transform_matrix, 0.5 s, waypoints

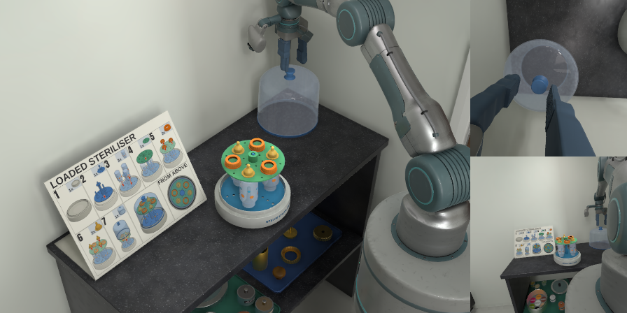R 665 -354 1035, 1 -1 -100, 35 94 0, 50. Base. Camera -221 1066 2101, 46 -60 -65, -80 -60 -1
matrix: -0.938 0.347 0.006 0.665 0.347 0.938 -0.005 -0.354 -0.008 -0.003 -1.000 1.035; gripper: 0.050
base: 0.000 0.000 0.000

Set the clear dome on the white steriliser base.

matrix: -0.940 0.342 -0.002 0.668 0.342 0.940 -0.008 -0.354 0.000 -0.008 -1.000 1.006; gripper: 0.051
